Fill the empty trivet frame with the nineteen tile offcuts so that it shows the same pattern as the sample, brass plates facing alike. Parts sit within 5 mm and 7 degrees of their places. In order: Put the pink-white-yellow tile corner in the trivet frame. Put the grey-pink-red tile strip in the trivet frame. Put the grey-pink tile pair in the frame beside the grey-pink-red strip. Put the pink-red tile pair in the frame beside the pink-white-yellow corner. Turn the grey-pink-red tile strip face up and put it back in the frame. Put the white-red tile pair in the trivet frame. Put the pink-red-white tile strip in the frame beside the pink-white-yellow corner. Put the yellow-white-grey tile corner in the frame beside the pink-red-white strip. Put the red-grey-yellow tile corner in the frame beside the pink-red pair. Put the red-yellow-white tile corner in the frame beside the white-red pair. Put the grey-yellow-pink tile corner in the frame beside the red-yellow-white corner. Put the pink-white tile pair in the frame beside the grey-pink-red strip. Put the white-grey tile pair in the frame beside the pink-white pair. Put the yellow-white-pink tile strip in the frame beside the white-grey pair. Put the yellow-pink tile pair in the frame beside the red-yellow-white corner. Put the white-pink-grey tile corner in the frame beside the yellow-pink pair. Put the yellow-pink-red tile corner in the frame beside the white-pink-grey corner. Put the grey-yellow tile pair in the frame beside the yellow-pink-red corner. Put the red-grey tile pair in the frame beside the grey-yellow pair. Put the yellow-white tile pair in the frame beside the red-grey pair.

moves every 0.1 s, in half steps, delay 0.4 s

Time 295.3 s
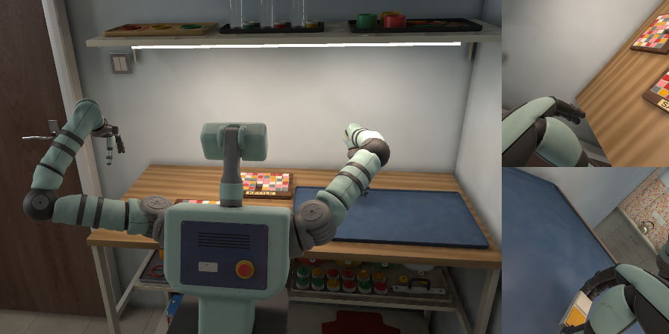C524 R591687610500600499517499401045t513510605i518567605m504568605e588629563 L387637584500600499486499401081t513510603i518411604m503410605e357641512

R429492515500434500500
R429492515500436500500
R428494513500434500500
R427494514500434500500
R429496515500436500500
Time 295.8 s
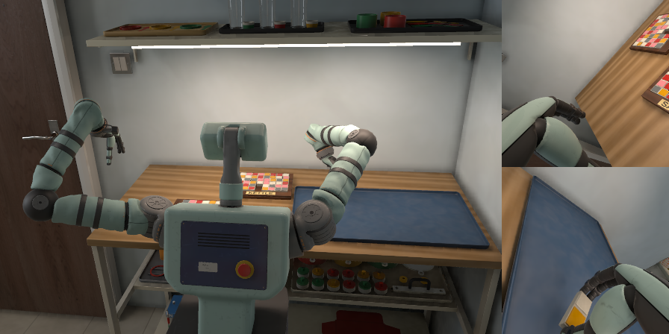C524 R571685615502600498573497432045t513510605i518567605m504568605e579624566 L387637584500600499486499401081t513510603i518411604m503410605e357641512

R429496515500436500500
R429496515500434500500
R429496515502434499500
R431498514502434499500
R431498514500434500500e490510512
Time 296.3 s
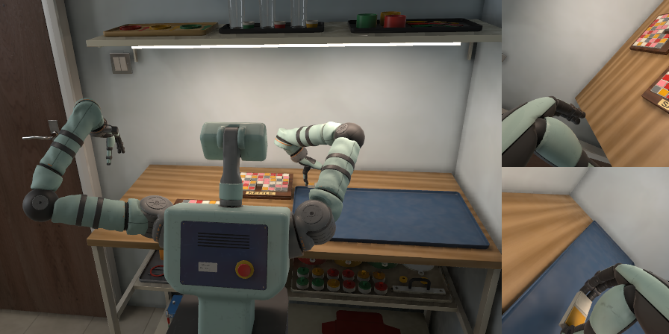C524 R550685620505600499599495489045t513510605i518567605m504567605e570620569 L387637584500600499486500401081t513510603i518411604m503410605e357641512

R429498515502434499500
R429500515503434501500
R429500515501434502500
R432502516503436501500
R438502515503440501500
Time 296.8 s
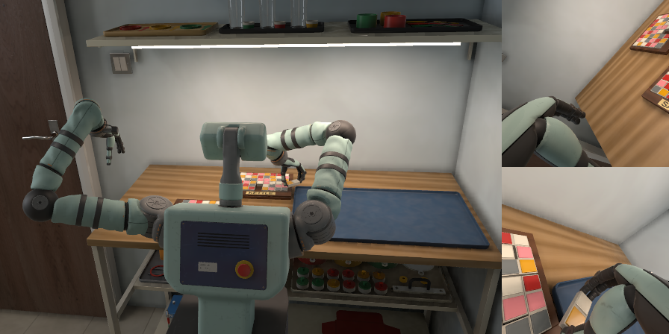C524 R530684625506600503586493551045t513510605i518567605m504567605e566620571 L387637584500600499486500401081t513510603i518411604m503410605e356641512

R442502513501444502500
R452504511501452502500
R462506510503462501500
R474506506501472502500
R484506504501482502500
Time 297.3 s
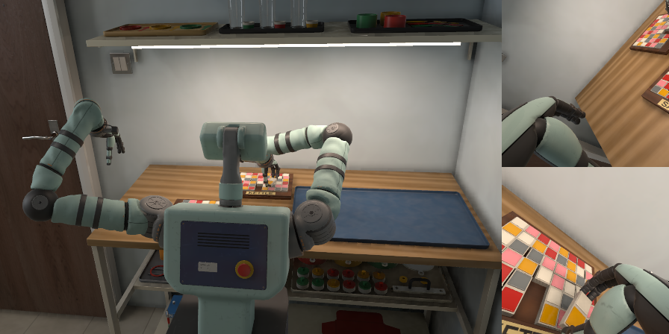C524 R510686630504600507541492591045t513510605i518567605m504567605e565624574 L387637584500600499486500401081t513510603i518411604m503410605e356641512

R494504501501492502500
R499500498501498502500
hold
hold
hold
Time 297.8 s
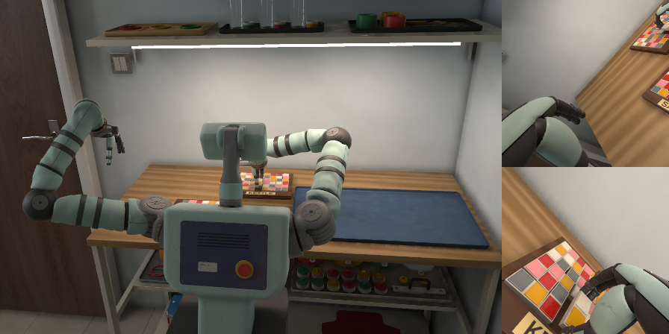C524 R502688633502600508513491599045t513510605i518567605m504567605e565627576 L387637584500600499486500401081t513510603i518411604m503410605e357641512

hold
R504496498
R506496499
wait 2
R501496497
hold
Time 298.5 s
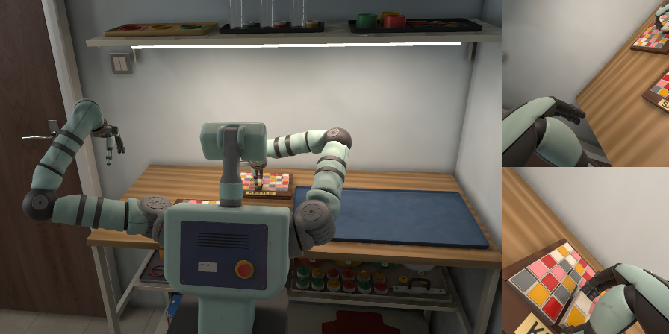C524 R502688633501600509513491599045t513510605i518567605m504567605e565627576 L387637584500600499486500401081t513510603i518411604m503410605e357641512

R499498498
R500504500501500497500
R500510500
R499512498501500497500
R501508497
hold
R502500499
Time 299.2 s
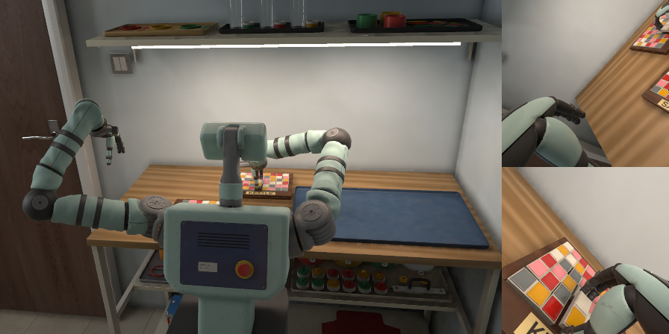C524 R502689633502600509513491599045t513510605i518567605m504567605e564628577 L387637584500600499486500401081t513510603i518411604m503410605e356641512

hold
hold
R503496496
hold
R501496497t500505500i500497500m500498500
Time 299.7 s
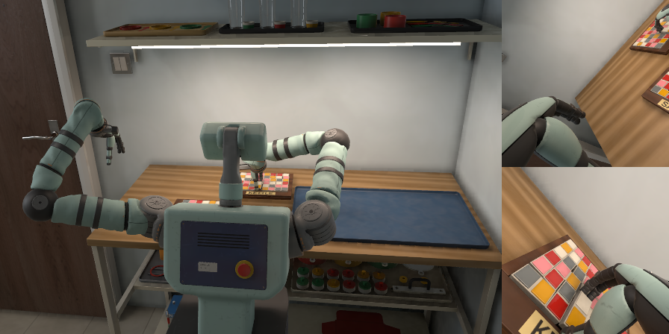C524 R501691633503600509513491599045t513510605i518567605m504567605e564629577 L387637584500600499486500401081t513510603i518411604m503410605e357641512

Rt500501500i500499500m500499500
Rt500499500i500501500m500501500
Rt500498500i500502500m500502500
Rt500498500i500503500m500503500
Rt500497500i500503500m500503500
Ri500504500m500504500
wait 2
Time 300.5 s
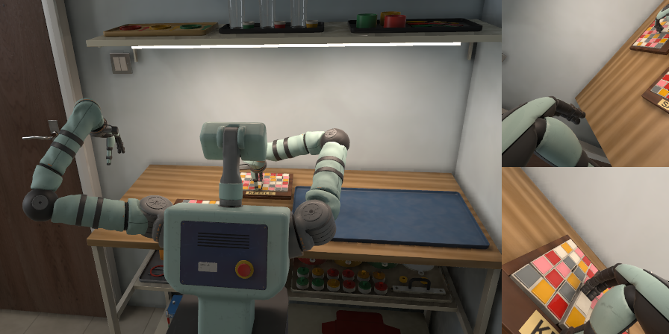C524 R501691633503600509513491599049t512507605i518569605m503570605e564628577 L387637584500600499486500401081t513510603i518411604m503410605e357641512

hold
R501494497
R501490497
R504482498
R504472498
R501472497
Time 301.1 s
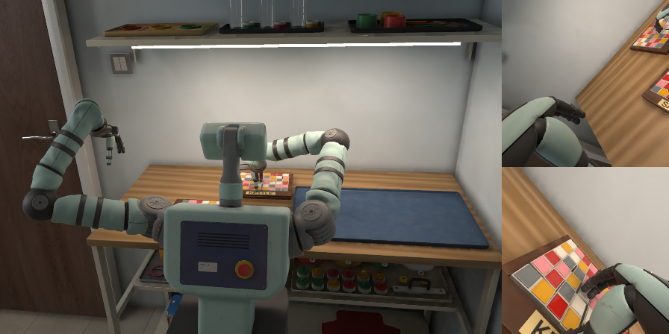C524 R501691633503600509513491599055t512505605i518573605m503573605e564628577 L387637584500600499486500401081t513510603i518411604m503410605e356641512

R501484497
hold
hold
R513472494498504501500
R526446485496508502500
